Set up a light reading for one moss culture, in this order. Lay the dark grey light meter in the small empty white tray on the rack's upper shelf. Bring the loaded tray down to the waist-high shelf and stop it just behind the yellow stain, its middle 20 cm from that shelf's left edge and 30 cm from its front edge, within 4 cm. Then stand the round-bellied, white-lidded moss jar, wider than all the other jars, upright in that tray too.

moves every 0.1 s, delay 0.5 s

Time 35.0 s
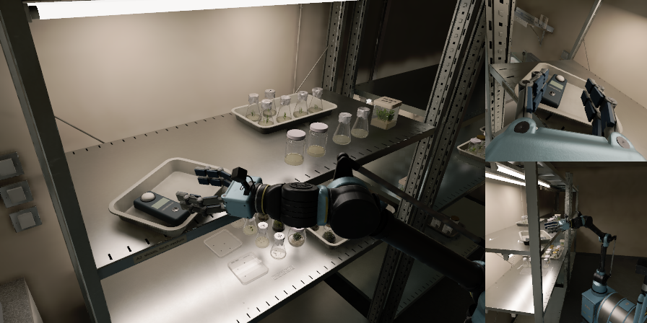C529 R477613415408508539536474590075

R511498510514488496500
R511497510514488496495
R510499509514489493500
R509500507514490491495
R507501504513492489500
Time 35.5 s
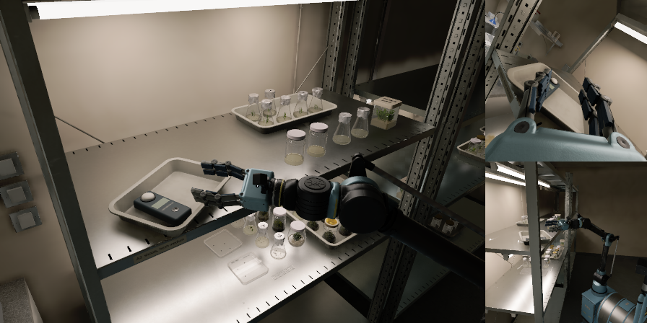C529 R483612420402500520518450585060

R506501502512494487496
R504502501512496485500
R504504499512497485495
R503504498512498485500
R503504496512499484495
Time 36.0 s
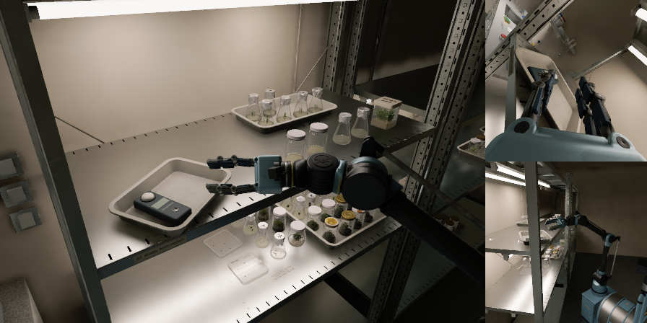C529 R489612425401510502494430571049

R501504496512500484500
R501505495512501485495
R502505495512501485500
R502504494512502485500
R501504494512502485497
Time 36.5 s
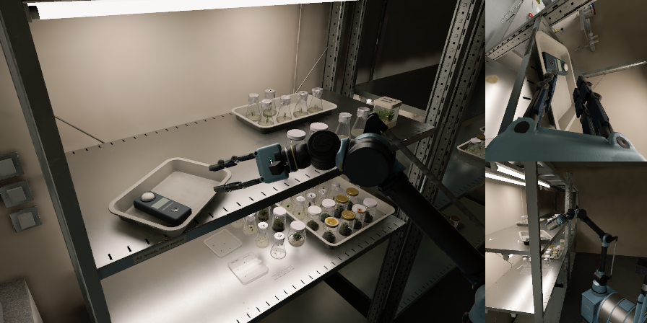C529 R491613426407536502470421554034

R501505493512502485500
R501505493512502486500
R501503493511503488500
R500502494508502491500
R500501496505501494500
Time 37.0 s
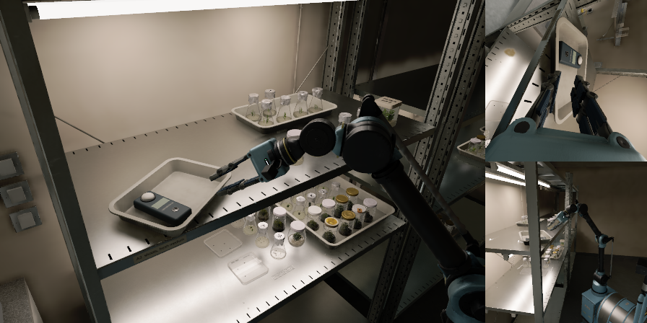C529 R493616424419558514451422537026

R500501497503501497500
hold
hold
hold
hold
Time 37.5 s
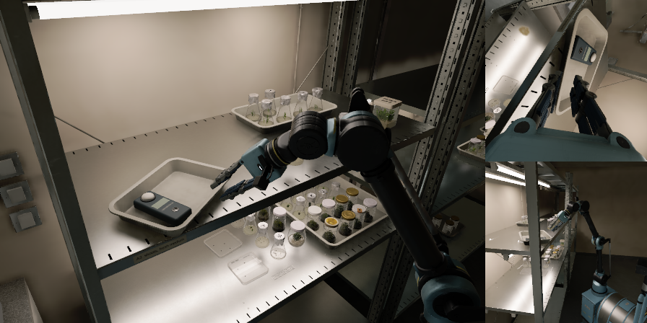C529 R493617423432568527438427527026

hold
R499500497
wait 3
R496504499499499499500
R492509501499499498500
R486515504499500498500
R482519505499500498500
R481520506
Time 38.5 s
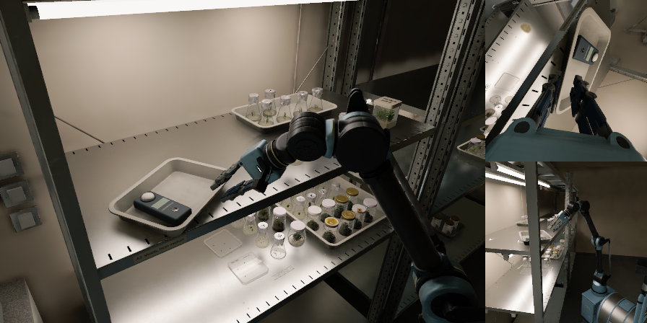C529 R493617423432568528437427526026

R483518505500500499494
R486514503
R489510502
R495505500
hold
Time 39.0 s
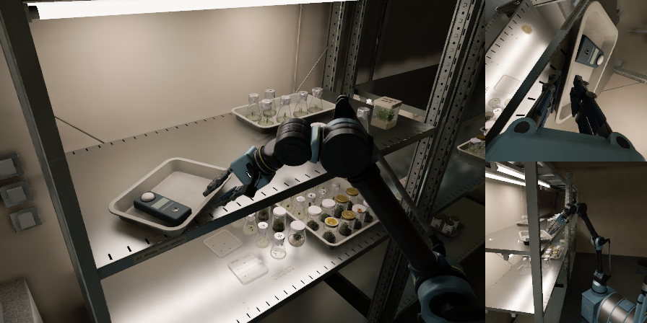C529 R486625425434570527435429527026

hold
R499499498500500500480
hold
hold
hold
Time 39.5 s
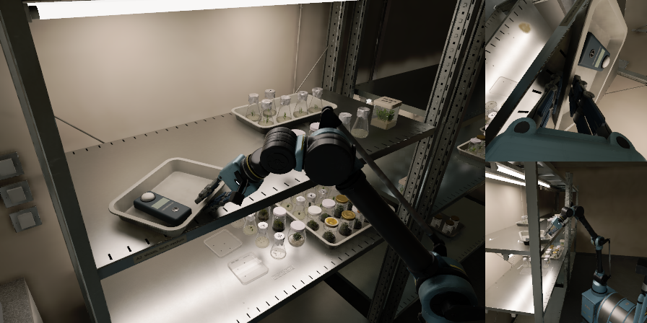C529 R482630427434571527435429527020

hold
hold
hold
hold
R500498498
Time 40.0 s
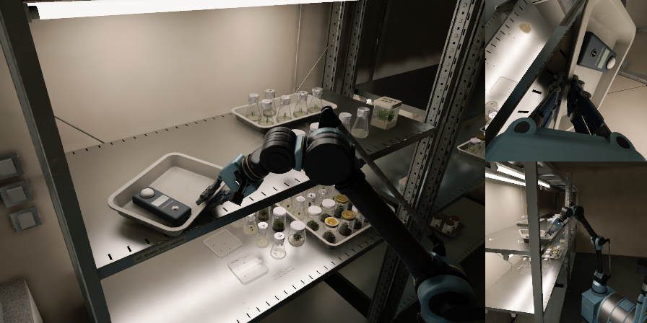C529 R482630427435571527435430528011

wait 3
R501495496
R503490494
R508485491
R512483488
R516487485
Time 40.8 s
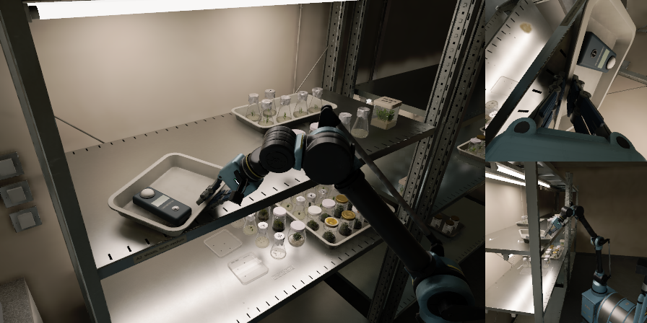C529 R482630427435571527434430527010

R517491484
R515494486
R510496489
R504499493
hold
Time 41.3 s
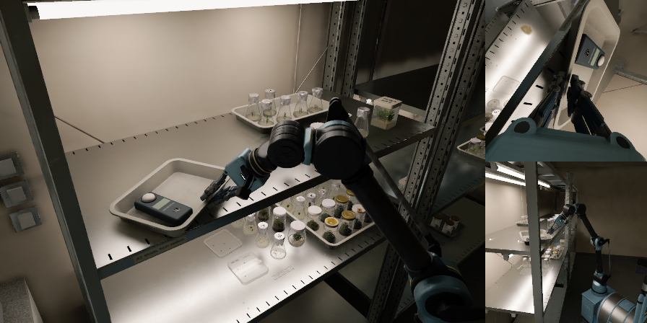C529 R487624423434571527435429527012

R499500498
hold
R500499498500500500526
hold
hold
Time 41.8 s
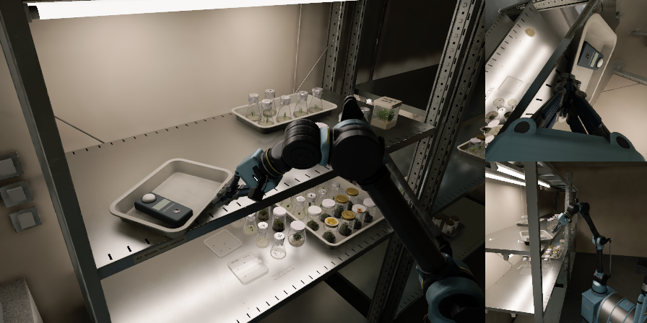C529 R492623419434570527435429527000

hold
R498500500
R497501504
R494504508
R490507511
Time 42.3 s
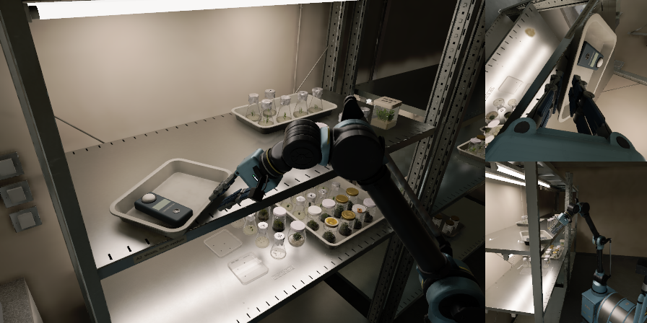C529 R492622419434570527435429527026

R486511511501499499500
R485513508
R487512505500500500494
R490510502
R494506500
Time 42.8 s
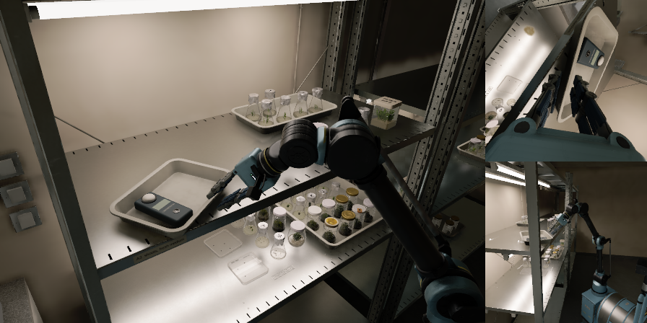C529 R490624423434570527435429527026

hold
hold
R500499498500500500480
R499500498
hold
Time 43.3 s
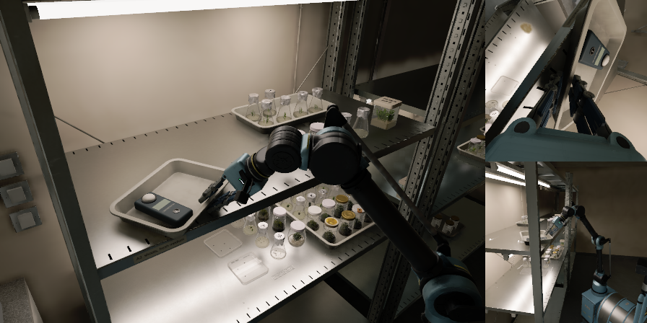C529 R484630427434570526435429527020

hold
hold
hold
R501496496501500500500
R503492494
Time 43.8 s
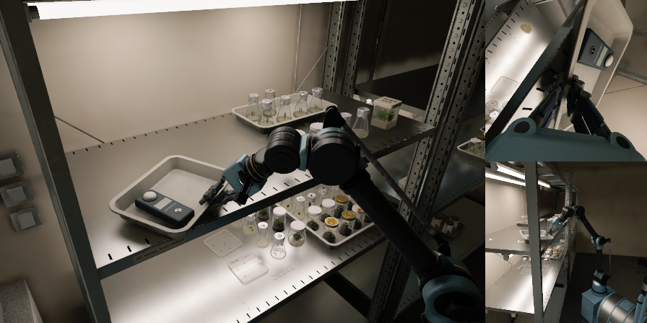C529 R484630427434571526435429527011

R507487491
R512484488
R516485484
R518489483
R515493485
R510495489
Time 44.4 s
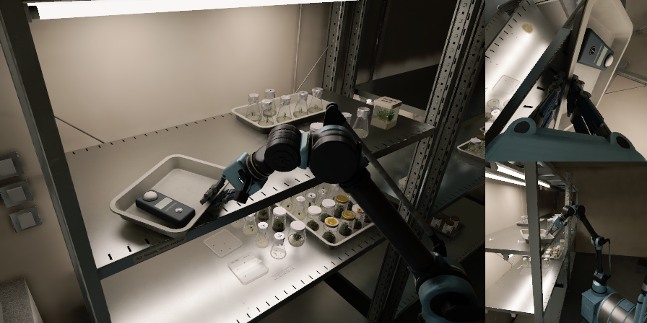C529 R485627425435571527434430526010

R504497494
R501498497500500502500
hold
hold
R503497492
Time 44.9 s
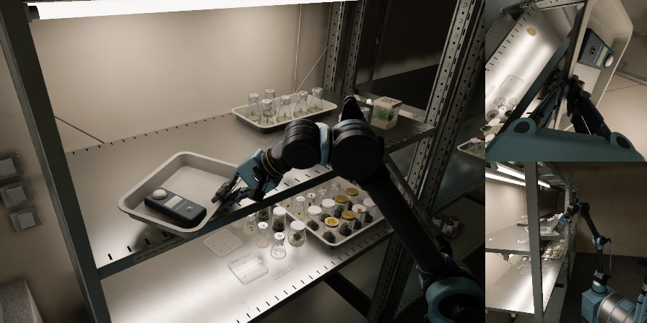C529 R493623419435571527434430526010

R507495485500502501500
R513492474500503501500
R517491466500504501500
R523491456499505500500
R526492451499506499500
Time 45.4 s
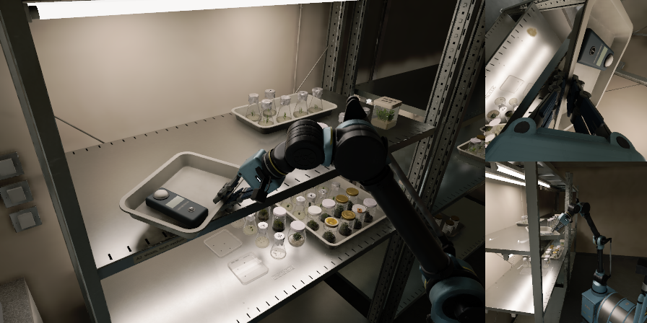C529 R494622418435571527434429527010

R528493448499506499500
R528495448498506499500
R528498447498507498500
R527502447498507498500
R525509449499507499500
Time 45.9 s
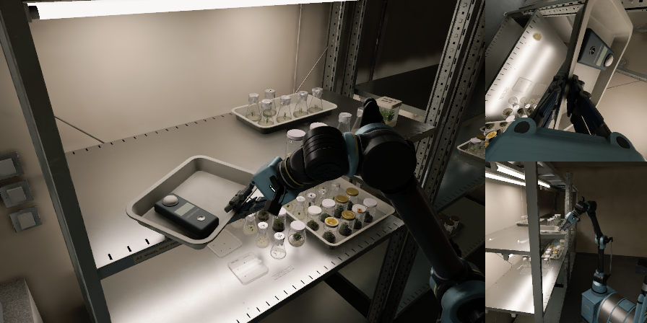C529 R504619401438572533436430533010

R522517454499507500500
R516530461499507500500
R510542469499507500500
R503551479499507500500
R498554486499506501500
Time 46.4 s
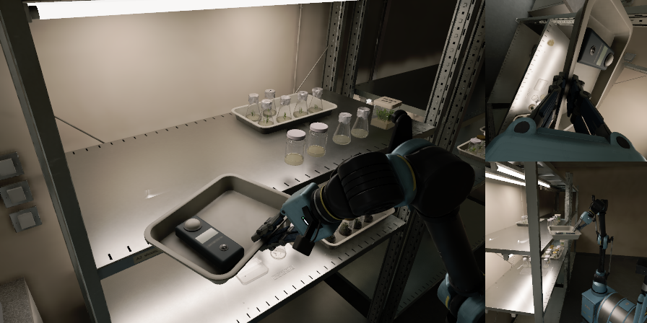C529 R519619376446574539440433543010

R491553497499505501500
R485551505500504501500
R479546516500504500500
R475541523500504501500
R471537528500503501500
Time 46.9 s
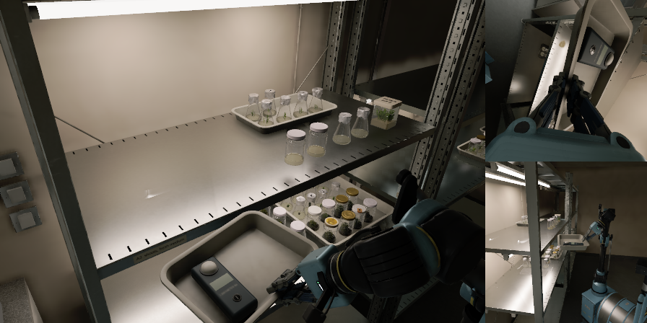C529 R523642362452575546446434552010

R469534530501502501500
R469531532501502501500
R468530533501502502500
R468530533501502502500
R467530533501502502500
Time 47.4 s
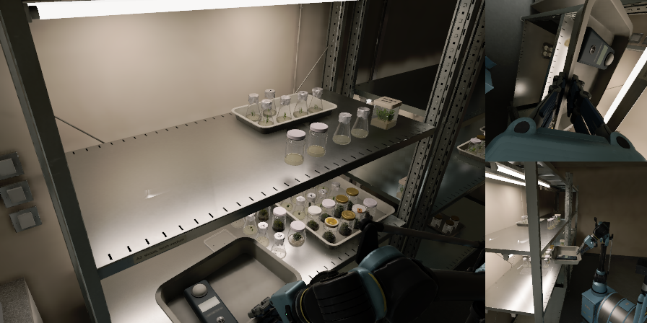C529 R512666371456576548449435556010

R467529533501502501500
R468529534501502501500
R468529534502502501500
R468529534502502502500
R467529534
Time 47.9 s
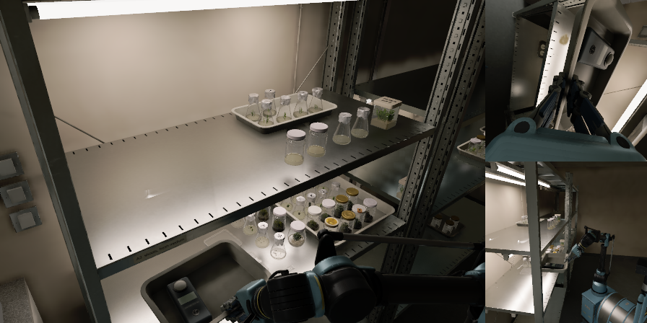C529 R496684389457576549452435558010

R467529534501501501500
R467529533501502501500
R466529533
R466530533501501502500
R466530533501501501500
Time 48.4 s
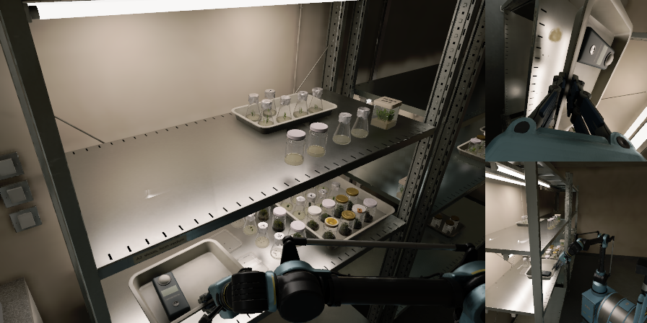C529 R479700407459575551453434559010

R466530532501502501500
R466531531
R467533531501501502500
R468534529501501502500
R472535526501501501500
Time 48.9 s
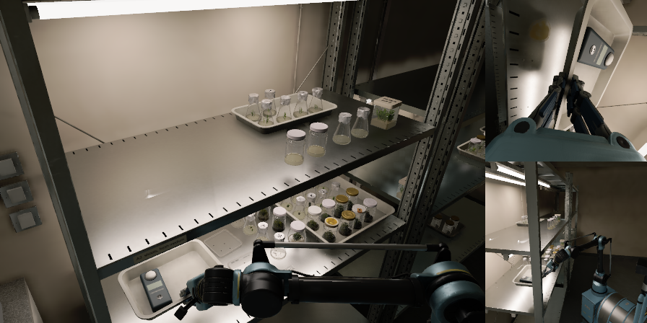C529 R462717425460576552455435561010

R476534522
R483529515
R489523508
R495518504
R497515502
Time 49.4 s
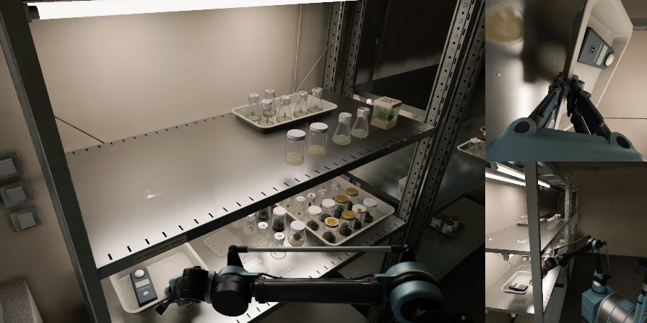C529 R446736441462576553456435562010

R498513501
R498512501500501499513
R499507500
hold
hold
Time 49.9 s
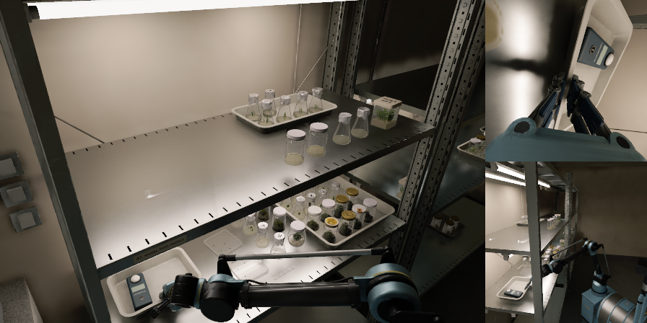C529 R440749447462576553456435562010

hold
hold
hold
hold
R500500500
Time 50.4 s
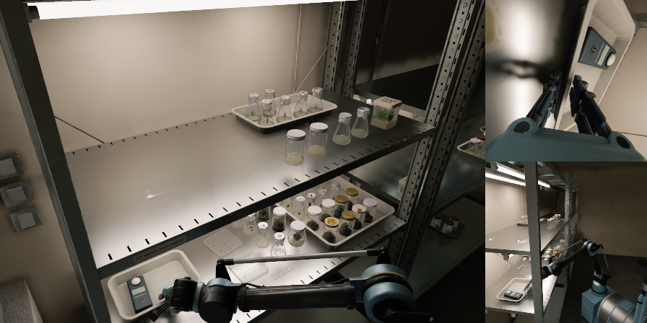C529 R440752447463576553456435562024

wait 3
R502494495
R505487491501500501504
R509478486
R514473484501500501500
R523470490500501504500
R532472500499502508500
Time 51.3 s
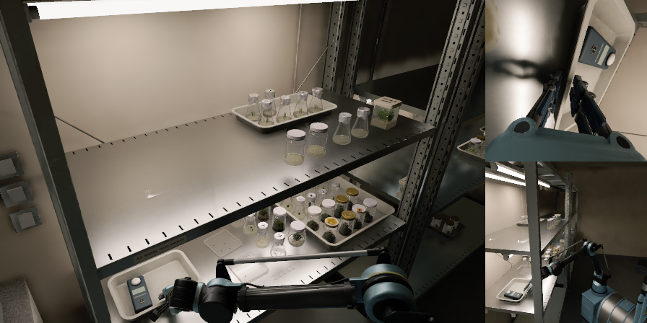C529 R440752447463576553456435562024

R541476513498503511500
R546480522497504512500
R549485528495505513500
R549487530494506513509
R548488531494506512500
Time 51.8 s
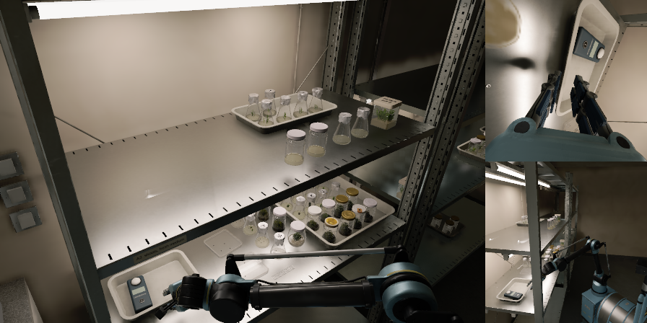C529 R450739443459573554462432563028

R548489531493506511515
R548490530493506511500
R548490530493507511506
R548490530493507510500
R549490531493507510507
